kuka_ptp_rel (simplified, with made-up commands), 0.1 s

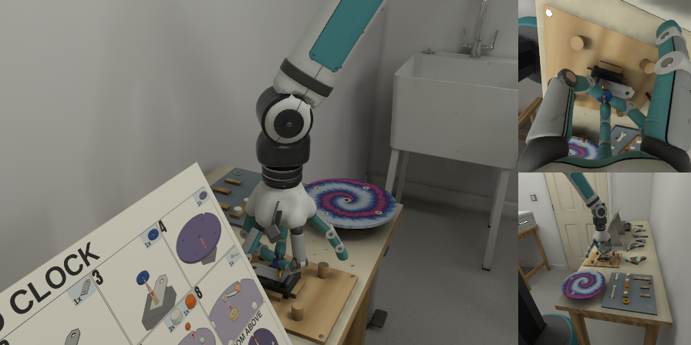R joints -38 51 99 0 30 71, 485 331 52, 0 0 -100, 84 -54 0, 18, tips 0 -17 133, 100 -32 139, 10 14 133, -9 15 133, -99 -33 139. Torso joints 835. Base. Camera 192 906 524, 45 -78 -43, -86 -50 1

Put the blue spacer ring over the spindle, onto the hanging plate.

GRIP(3.6)
